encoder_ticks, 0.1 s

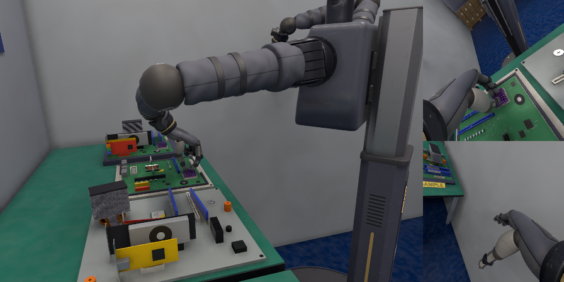R joints 3 126 1 122 101 -44 39, 457 -355 293, 0 0 -100, 100 0 0, 96, tips 15 -12 123, 21 106 124, 4 106 125, -13 107 122, -28 104 102. L joints 80 62 -99 100 120 -76 -98, 404 259 37, 1 1 -100, 61 79 1, 7, tips 15 -36 124, 23 -57 125, 6 -58 125, -10 -40 66, -22 -39 59. Torso joints 664. Base. Camera -202 921 388, 59 -76 -29, -80 -60 -3
2088,3486,2061,3436,3199,1547,2491,96,15,-12,123,21,106,124,4,106,125,-13,107,122,-28,104,102,2956,2751,924,3185,3412,1188,927,7,15,-36,124,23,-57,125,6,-58,125,-10,-40,66,-22,-39,59,664,0,0,2048

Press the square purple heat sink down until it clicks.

2096,3485,2059,3438,3202,1543,2488,96,15,-12,123,21,106,124,4,106,125,-13,107,122,-28,104,102,2964,2764,936,3201,3417,1174,939,22,15,-28,125,23,-67,126,6,-65,126,-10,-40,66,-21,-39,59,663,0,0,2047
